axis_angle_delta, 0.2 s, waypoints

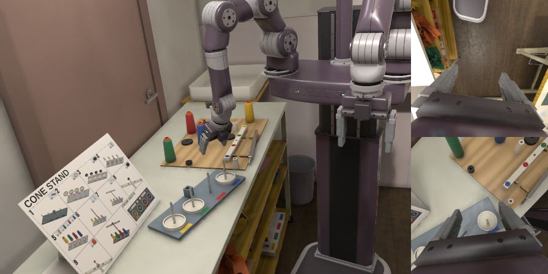R 253 -388 152, -21 -44 -87, -91 42 1, 83. L 457 183 346, 0 0 -100, 0 100 0, 94. Base. Camera 1331 353 795, -74 -53 -42, -52 84 -13

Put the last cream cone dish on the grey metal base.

right position: -1.2 -5.4 0.6; rotation: -0.16 0.17 -0.97 2.3
left position: 0.1 -0.2 0.0; rotation: 0.65 -0.76 -0.02 0.1
base: 0.0 0.0 0.0
